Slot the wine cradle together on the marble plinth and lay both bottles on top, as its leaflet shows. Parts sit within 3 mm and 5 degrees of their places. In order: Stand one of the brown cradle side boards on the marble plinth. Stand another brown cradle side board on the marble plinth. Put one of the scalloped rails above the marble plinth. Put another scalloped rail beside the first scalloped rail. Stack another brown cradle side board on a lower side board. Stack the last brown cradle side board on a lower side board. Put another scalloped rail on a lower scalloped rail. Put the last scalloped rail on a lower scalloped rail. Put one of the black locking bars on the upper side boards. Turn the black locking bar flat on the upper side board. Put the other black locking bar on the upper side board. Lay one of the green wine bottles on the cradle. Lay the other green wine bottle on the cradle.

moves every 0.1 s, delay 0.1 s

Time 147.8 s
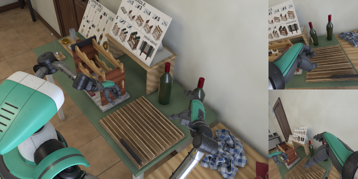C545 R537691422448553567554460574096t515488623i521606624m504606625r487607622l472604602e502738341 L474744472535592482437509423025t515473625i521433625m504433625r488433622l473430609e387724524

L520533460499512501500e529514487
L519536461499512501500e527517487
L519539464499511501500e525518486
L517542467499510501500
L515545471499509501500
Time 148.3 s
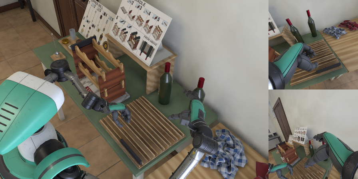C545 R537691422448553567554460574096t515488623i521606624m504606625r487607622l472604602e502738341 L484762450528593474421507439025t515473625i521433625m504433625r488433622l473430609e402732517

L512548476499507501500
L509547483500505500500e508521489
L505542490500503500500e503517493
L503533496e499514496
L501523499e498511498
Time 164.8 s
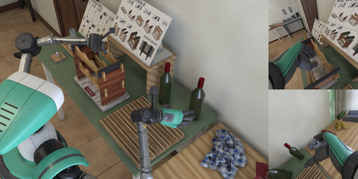C545 R542715437532557576592500461096t515488623i521606624m504606625r487607622l472604602e501736340 L456722546530592527549509413020t515471624i521435626m504436625r487435622l473433610e370691518

hold
B502507500
B504518499
B507530499
B510541499
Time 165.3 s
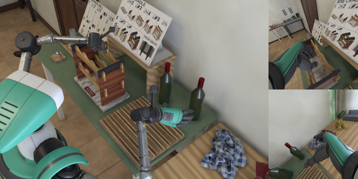C545 R541716440532557576592501461096t515488623i521606624m504606625r487607622l472604602e500736343 L455721549530592527548510413020t515471624i521435626m504436625r487435622l473433610e368690521

B513551498
B515558498
R499500501 B516562498
L500500500 B516563498
B515561498
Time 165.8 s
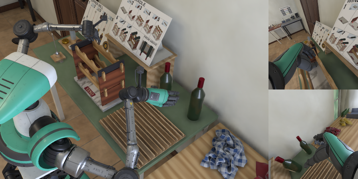C545 R529715468532558575592500461096t515488623i521606624m504606625r487607622l472604602e489736368 L444722577530592526548509413020t515471624i521435626m504436625r487435622l473433610e358690547

B514556498
B512549498
B510539498
B507528499
B504515500
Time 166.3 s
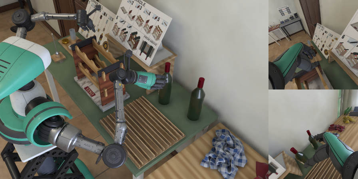C545 R518715492533558575592500460096t515488623i521606624m504606625r487607622l472604602e477736393 L434722602531592526547509412020t515471624i521435626m504436625r487435622l473433610e348691573

hold
hold
hold
hold
hold
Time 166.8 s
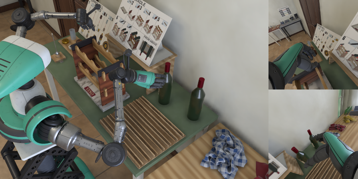C545 R518715493533557575592500460096t515488623i521606624m504606625r487607622l472604602e476736396 L434721603530592526547510412020t515471624i521435626m504436625r487435622l473433610e347690577

R504504500 L494499505
R511509496 L489496507
R520518493 L480493514
R528525491 L470491522
R534532490 L462490529
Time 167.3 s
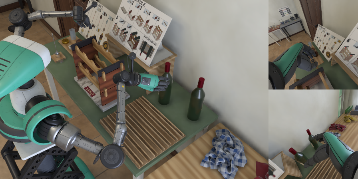C545 R524721492532558575592500460096t515488623i521606624m504606625r487607622l472604602e475737394 L428720608530592526547509412020t515471624i521435626m504436625r487435622l473433610e343692578

R537535489 L458490532e464513501
R539537489 L456490533e465514499
R540538488500499499500 L457489532e468517499
R540539489 L458490532e471518498
R540538490500500500500 L460491531
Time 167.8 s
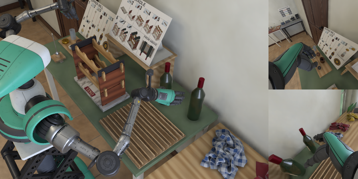C545 R544740486532557575592500461096t515488623i521606624m504606625r487607622l472604602e470740387 L406714625531592526547509412020t515471624i521435626m504436625r487435622l473433610e325700578

R540538491 L465493526
R540538492 L472493521
R540538494e504511515 L481496514
R538537496e505511519 L488498509
R533531500e506511521
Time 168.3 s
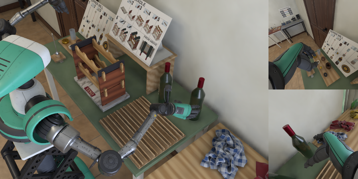C545 R565760482531558576592500462096t515488623i521606624m504606625r487607622l472604602e471746391 L391711636530592526547509412020t515471624i521435626m504436625r487435622l473433610e315707577

R525526505500500500500 L499499501
R516516508
R508507509
R502502506
hold
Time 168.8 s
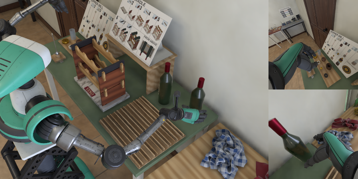C545 R575770485531558576593500462096t515488623i521606624m504606625r487607622l472604602e473750400 L391711637530592526547509412020t515471624i521435626m504436625r487435622l473433610e315707577

hold
hold
L500500500
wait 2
R502502506
R504504514501500499500t500501500r500499500l500499500
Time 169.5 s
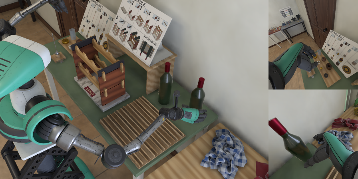C545 R575770485531558576592500462096t515488623i521606624m504606625r487607622l472604602e474750401 L391711637530592526547509412020t515471624i521435626m504436625r487435622l473433610e315707577

R507509526t500505502i500497501m500498500
R510513533501499500500t500502501i500498501r500498500l500499501
R512515536501499500500i500498501m500497500r500498500l500499501
R512513533t500502500i500497500r500498500l500499501
R509510525t500503501i500499500m500499500r500496500l500497502
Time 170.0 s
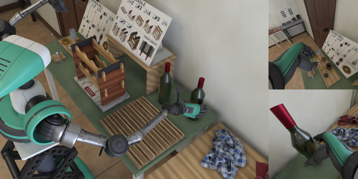C545 R580775500530556577593500463096t515491624i521603625m504604625r488604622l472603603e476753416 L391711637530592526547509412020t515471624i521435626m504436625r487435622l473433610e315708577

R506506516t500510502i500496501m500497500r500497500
R503503507t500502500i500499500m500499500
Rt500506501i500496501m500498500
Rt500495499i500500499
Rt500500499i500501500m500497500r500497500l500498501
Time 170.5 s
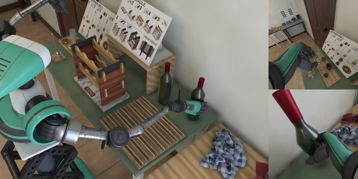C545 R582777506531556577593500463088t515498625i521599626m504602625r488601622l472600605e476752426 L391711637530592526547509412020t515471624i521435626m504436625r487435622l473433610e315707577

Rt500501499m500495500r500495500l500496502
Rm500495500r500495500
Rt500504500m500495500r500495500l500497502
Rt500505500m500495500r500495500l500496502
Rt500505500m500495500r500495500
Rt500505500m500499500r500495500
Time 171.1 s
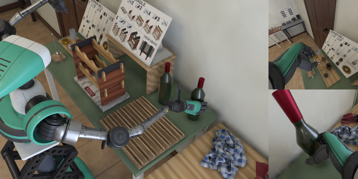C545 R582777506531556577593500463083t515501624i521602625m504594625r488594622l472595607e476752426 L391711637530592526547509412020t515471624i521435626m504436625r487435622l473433610e315708577

Rt500505500m500501500r499500500l501496501
Rt500505500m500501500r500501500
Rt500504500l500495501
Rt500504500l500493501
Rt500504500i500497501m500498500r500499500l500501500
Rt500517499i500490502m500495500r500497500l500507498
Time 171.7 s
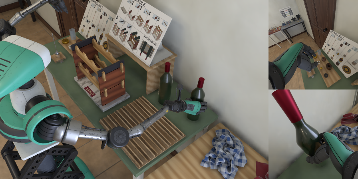C545 R582777506531556577593500463075t515508624i521601625m504594625r488593621l473585609e476752426 L391711637530592526547509412020t515471624i521435626m504436625r487435622l473433610e315708577

Rt501529496i500483503m500491500r500495500
Rt502533494i500483502m500491499r500494500
Rt502534493m500489499l500500501
Rr500494500
Rr500493500
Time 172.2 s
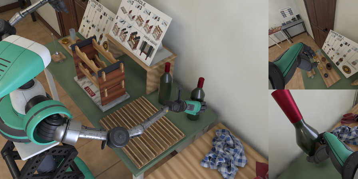C545 R582778506531556577593500463068t516510625i521593627m504592625r487592621l472594608e476752426 L391711637530592526547509412020t515471624i521435626m504436625r487435622l473433610e315708577

hold
R500498500
R500493500
R500486500
R500477500
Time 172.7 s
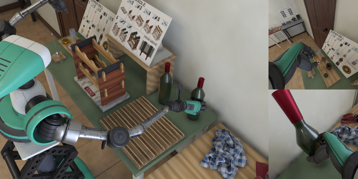C545 R582777506531556577593500463068t515510625i520593627m504592625r487591621l473591609e476752426 L391711637530592526547509412020t515471624i521435626m504436625r487435622l473433610e315708577

R499466500e504487495
R496454500i501491501r501493501
R493448500499499498500
R489443503498497496500
R486443506498496495500t506534493r501493500
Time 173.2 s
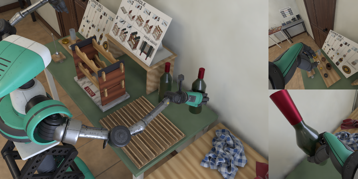C545 R581759506531556577593498463068t512510624i520592627m504592625r487593622l473591609e478747424 L391711637530592526547509412020t515471624i521435626m504436625r487435622l473433610e315707577

R481442509497494494500e504485492
R476444510496493493500e504484491
R471446511495492491500e503486491
R469448512495491490500e502488493
R466451514495490489500e502488494
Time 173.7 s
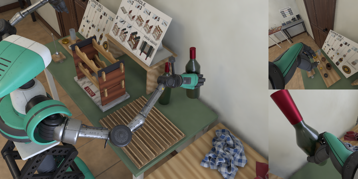C545 R570732512530558576595484475068t513510625i520592627m504592625r487592621l473591609e480740420 L391711637530592526547509412020t515471624i521435626m504436625r487435622l473433610e315707577

R464453515494489489500t506534493i500492501e502488495
R462456516494489488500e502488497
R460458517494488488500e502489499
R458460518493488487500e501488500
R457462518493487487500e501488501
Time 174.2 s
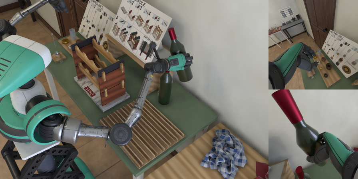C545 R551711521527560575593463496068t515510625i520592627m504592625r487591621l473591609e481734418 L391711637530592526547509412020t515471624i521435626m504436625r487435622l473433610e315707577

R456464518493487486500e501488502
R457468518493487486500e501489504
R457470518493488487500e501488506
R457472518493488487500e501487507
R456474518493487486500e501487509
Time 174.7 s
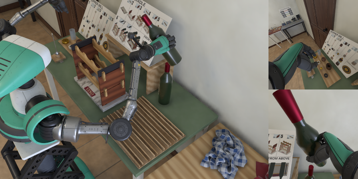C545 R529696531525563573579443522068t517509625i520592627m504591625r487591621l473591609e482728420 L391711637530592526547509412020t515471624i521435626m504436625r487435622l473433610e315707577

R456476518493487486500e500487509
R456477518493487487500t501534493i501492501m500491500r500496500e500487512
R456478518493488487500e499486512
R457482518493488486500e499487512
R456481518493487486500e498485513
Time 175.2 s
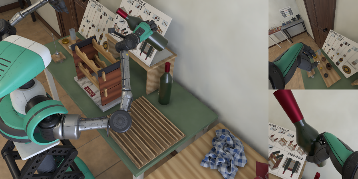C545 R507686542525567570556431546067t517509625i520592627m503591626r487590621l473591609e482722425 L391711637530592526547509412020t515471624i521435626m504436625r487435622l473433610e315708577

R456485517493487487500t499534493i502493501r501497500e498488513
R456485517494487487500e497486515
R457488518493488486500e496486516
R457488518493488486500e495486517
R456491517493488487500t498535493e494485518
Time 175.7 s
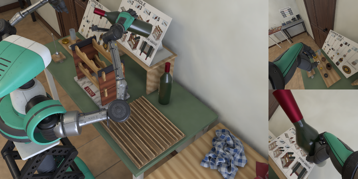C545 R485681552526569567525428565068t517509625i521592627m504591626r487590621l473591609e480715434 L391711637530592526547509412020t515471624i521435626m504436625r487435622l473433610e315707577

R456493517493487487500e493485519
R456495518493487486500e492486520
R457497518494487486500e491487521
R456500517494488486500e491489519
R456503517494488487500t497534493m501492499r500496501e491490520
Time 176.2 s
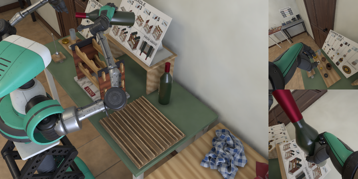C545 R463680562528571564492435576068t517509625i521592627m504591626r487590621l473591609e477708444 L391711637530592526547509412020t515471624i521435626m504436625r487435622l473433610e315708577

R456507517493488487500e488490521
R457511517493487486500e488492520
R457517517494487486500e488494520
R458524517494488487500t496535493
R461531515494489489500
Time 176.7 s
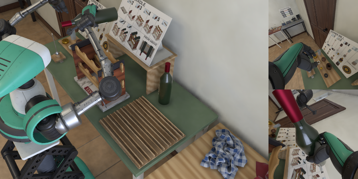C545 R441689573532572562460451578068t517509625i521592627m505591626r488591622l473591609e471704455 L391711637530592526547509412020t515471624i521435626m504436625r487435622l473433610e315707577

R466539512495491490500
R473544509496493492500
R480544506497494494500e500515506
R489540503e502516503
R494533500500498498500e504515499
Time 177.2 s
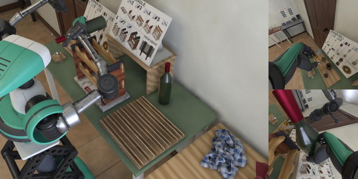C545 R426712579534572560443465574068t517509625i522592627m505592626r488591622l473591609e467709463 L391711637530592526547509412020t515471624i521435626m504436625r487435622l473433610e315707577

R497521498e503512499
R498512497e502507499
R498503497e501502499
Re500500500
R499496498
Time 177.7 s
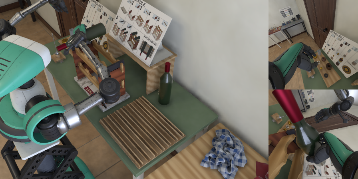C545 R426722579534572561442465574068t517509625i522592627m505592626r488591622l473591609e469715463 L391711637530592526547509412020t515471624i521435626m504436625r487435622l473433610e315707577

Rt495535492m499491499r500496500
hold
hold
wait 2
R499495497
hold
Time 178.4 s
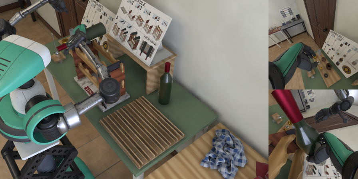C545 R426722579534572560442466574068t516510625i522592627m505592625r488592622l473591609e469715463 L391711637530592526547509412020t515471624i521435626m504436625r487435622l473433610e315707577

R499495497
hold
hold
R500508497498501502500
R500519496496501505500t497534493i500493501
R500521496e504510496
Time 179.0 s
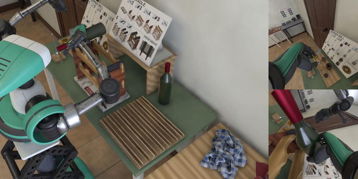C545 R426723579534573560443466574068t515510625i522592627m505592625r488592622l473591609e469716463 L391711637530592526547509412020t515471624i521435626m504436625r487435622l473433610e315707577

R500514497e502506498
R499509497e501505499
R497506498e501504499
R498504498e501503499
R499503498e501502499
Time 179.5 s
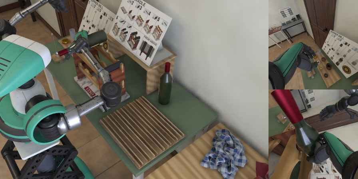C545 R426732578531576557444466576068t515510625i522593627m505592625r488592622l473591609e470720462 L391711637530592526547509412020t515471624i521435626m504436625r487435622l473433610e315707577

R500501498e500501500
R499501498e500502500
R499500498e500501500
R498501498e500501500
R499502498500500500500e500501500
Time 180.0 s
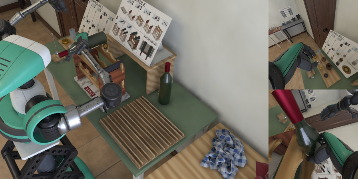C545 R426735578531576558444466576068t515510625i521593627m505592625r488592622l473591609e470722462 L391711637530592526547509412020t515471624i521435626m504436625r487435622l473433610e315707577

R499503498e500502500
Rt500534493m499489500e501501499
hold
hold
hold
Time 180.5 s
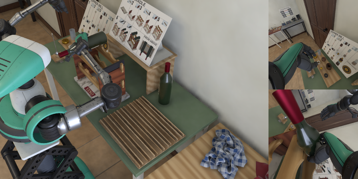C545 R426735578531576558445465576068t513510625i521594626m504593626r487593622l473591609e470722462 L391711637530592526547509412020t515471624i521435626m504436625r487435622l473433610e315708577

R500504500t501525496i500494500m500491499r501495500
Rt500509499i500498500m500497500r500498500l500501500
R500503499t500499500i500501500m500501500r500501500
R500502499t500498500i501502501m500501500r500501500
R500501500t500498500i501502501m500502500r500502500l500502499
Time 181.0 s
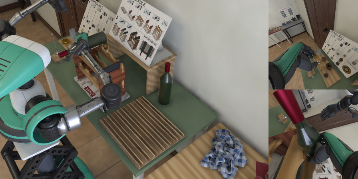C545 R426735578531576558445465575071t513509624i520596626m504594626r487594622l473591608e470722462 L391711637530592526547509412020t515471624i521435626m504436625r487435622l473433610e315708577

R500500499t500498500i501501501m500502500r500503500l500503499
R500495496t500495499i500503499m500506500r500506500l500505498
R500489493t501489500i500505499m500507500r500507500l500505498
R500478488t502483499i500506498m500509500r500507500l499507496
R500468485t501491500i501508497m500505500r500505500l499504498
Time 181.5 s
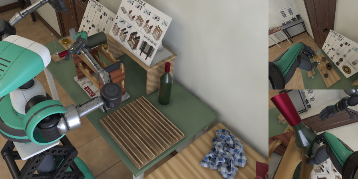C545 R425732576531576557444465576087t514499624i521601626m504601626r487601622l473597606e470721462 L391711637530592526547509412020t515471624i521435626m504436625r487435622l473433610e315708577

R503458485501502502500t501494499i501505498m500504499r500504500l499506497
R506455486502503504500t500497499i500502499l499506497e502479491
R514459483503507507500m500501500e506484484
R522466479505510510500i500503499e509493480
R527477478506512512500e512503476
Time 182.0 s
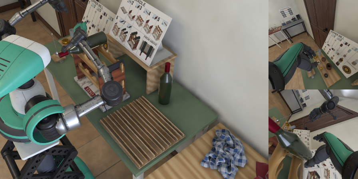C545 R429711568530576558453459578096t515488623i521602625m504607625r487606622l472604602e472712456 L391711637530592526547509412020t515471624i521435626m504436625r487435622l473433610e315707577

R528488478507513513500
R528495479507513513500
R528501480506513513500
R527504480506513512500
R527506480506513512500
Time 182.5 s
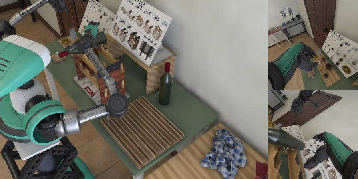C545 R444707557526575561483441579096t515488623i521604625m504606625r487606622l472604602e479717443 L391711637530592526547509412020t515471624i521435626m504436625r487435622l473433610e315707577

R527508481506513512500
R528511481506513513500e505518475
R528512481507513513500e503517475
R528513482507513512500
R527514482506513512500
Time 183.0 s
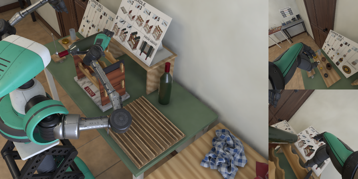C545 R458712547523572565516431571096t515488623i521604625m504606625r487606622l472604602e481727430 L391711637530592526547509412020t515471624i521435626m504436625r487435622l473433610e315707577

R527515482506513513500
R527516482506513512500
R528517483506513512500
R527518483506513512500
R528519483507513513500e496514480
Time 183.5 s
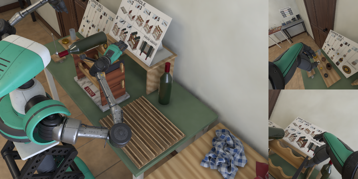C545 R473720537522570568547431555096t515488623i521604625m504606625r487606622l472604602e480738419 L391711637530592526547509412020t515471624i521435626m504436625r487435622l473433610e315707577

R528520483507513513500e495512480
R528520483506513512500
R527520483506513512500
R527522484506513513500
R528522484507513513500
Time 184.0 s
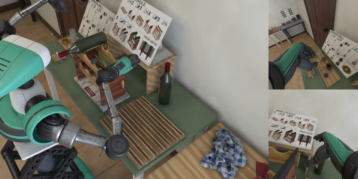C545 R487730529523566571573440532096t515488623i521604625m504606625r487606622l472604602e477745409 L391711637530592526547509412020t515471624i521435626m504436625r487435622l473433610e315707577

R528522485507513512500
R528523485506513512500e495507489
R528524485506513512500
R528524485507513513500
R529524486507513513500
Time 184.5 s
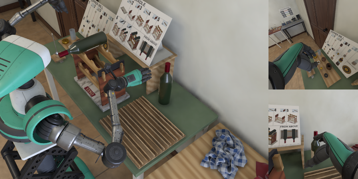C545 R503742521525563574590457507096t515488623i521604625m504606625r487606622l472604602e474750402 L391711637530592526547509412020t515471624i521435626m504436625r487435622l473433610e315707577

R528525487506513512500
R528527488506513512500
R529528488507513513500e496507499
R530529489507513513500
R530530491506513512500
